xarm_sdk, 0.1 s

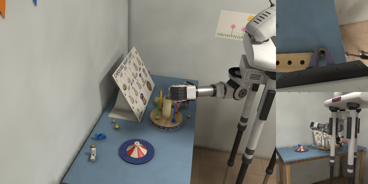R 516 -278 845, 2 -50 -86, -100 -6 1, 20. Base. Camera 508 1432 1912, 18 -84 -51, -97 -23 3
arm.set_servo_cartesian([516.4, -278.2, 845.3, 179.5, -30.1, -86.5])
arm.set_gripper_position(158)
base.move(0.0, 0.0, 0.0)

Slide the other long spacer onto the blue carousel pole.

arm.set_servo_cartesian([516.8, -276.6, 857.5, 179.5, -30.1, -86.5])
arm.set_gripper_position(0)
